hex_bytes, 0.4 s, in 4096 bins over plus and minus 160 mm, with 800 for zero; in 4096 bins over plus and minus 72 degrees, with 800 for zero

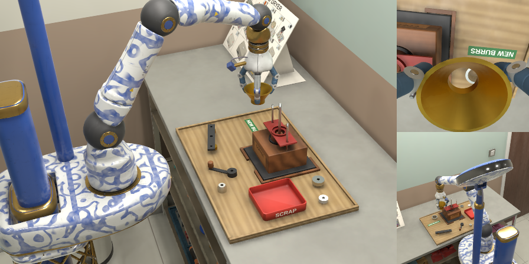R 130 918 1521, -1 100 1, 13 -1 99, 66, tips 0 -42 146, 35 20 146, -35 20 146. Base. Camera 1115, -3 57 82, 100 6 0

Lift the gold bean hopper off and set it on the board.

A0DAD6B6F8017FD7BD8AA8007E78068198028007EF80C7FF800800800
